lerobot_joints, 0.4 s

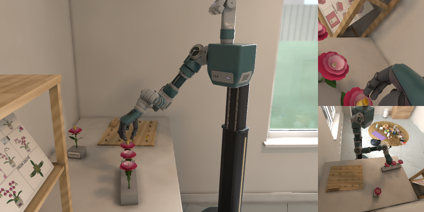R joints 27 27 -30 103 7 -83 42, 591 -170 195, 6 -7 -100, 97 -21 8, 20, tips 15 30 124, 24 64 126, 6 64 125, -10 39 64, -21 39 59. Torso joints 849. Base. Camera 1376 856 727, -67 -69 -28, -72 69 0
{"j1.pos": 27.0, "j2.pos": 27.2, "j3.pos": -30.3, "j4.pos": 102.8, "j5.pos": 6.9, "j6.pos": -83.1, "j7.pos": 42.5, "grip.pos": 21, "thumb_x.pos": 14.9, "thumb_y.pos": 29.6, "thumb_z.pos": 124.3, "index_x.pos": 24.0, "index_y.pos": 64.3, "index_z.pos": 125.5, "middle_x.pos": 6.3, "middle_y.pos": 64.3, "middle_z.pos": 125.4, "ring_x.pos": -9.7, "ring_y.pos": 39.1, "ring_z.pos": 64.3, "little_x.pos": -21.5, "little_y.pos": 39.4, "little_z.pos": 58.9, "t1.pos": 848.6, "forward.pos": 0.0, "left.pos": 0.0, "turn_left.pos": 0.0}

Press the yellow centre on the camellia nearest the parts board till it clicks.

{"j1.pos": 25.8, "j2.pos": 28.9, "j3.pos": -26.8, "j4.pos": 104.7, "j5.pos": 13.7, "j6.pos": -84.8, "j7.pos": 41.0, "grip.pos": 21, "thumb_x.pos": 14.9, "thumb_y.pos": 29.7, "thumb_z.pos": 124.3, "index_x.pos": 24.0, "index_y.pos": 64.4, "index_z.pos": 125.5, "middle_x.pos": 6.2, "middle_y.pos": 63.6, "middle_z.pos": 125.4, "ring_x.pos": -9.7, "ring_y.pos": 40.2, "ring_z.pos": 65.8, "little_x.pos": -21.3, "little_y.pos": 39.5, "little_z.pos": 59.3, "t1.pos": 848.5, "forward.pos": 0.0, "left.pos": 0.0, "turn_left.pos": 0.0}
